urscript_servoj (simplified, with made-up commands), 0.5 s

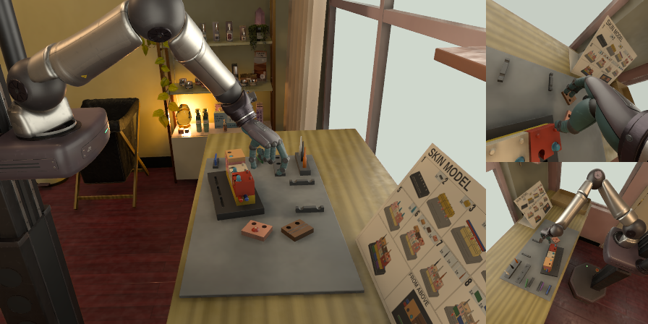R joints 19 66 54 102 71 -66 -67, 571 108 145, -4 -7 -100, 90 -44 -1, 63, tips 15 8 124, 24 86 125, 6 86 126, -10 40 66, -22 39 59. Torso joints 856. Base. Camera 516 -834 615, -1 90 -43, 100 -1 -4
servoj([0.3231, 1.1474, 0.9470, 1.7728, 1.2472, -1.1541, -1.1634])
rq_move(88)
set_thumb([0.015, 0.008, 0.124])
set_index([0.024, 0.086, 0.125])
set_middle([0.006, 0.086, 0.126])
set_ring([-0.010, 0.040, 0.066])
set_little([-0.022, 0.039, 0.059])
set_torso([0.856])
set_base([0.000, 0.000, 0.0000])

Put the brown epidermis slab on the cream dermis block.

servoj([0.3895, 1.3065, 0.8536, 1.5112, 1.2714, -1.1655, -1.0100])
rq_move(89)
set_thumb([0.015, 0.007, 0.124])
set_index([0.024, 0.085, 0.125])
set_middle([0.006, 0.085, 0.126])
